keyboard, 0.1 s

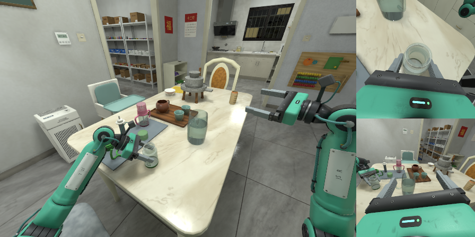R 284 184 428, -66 7 75, 70 -30 64, 110. L -123 443 418, 79 61 11, 14 0 -99, 65. Base. Camera 1264, 0 52 85, 100 0 0

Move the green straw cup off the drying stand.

L> z29
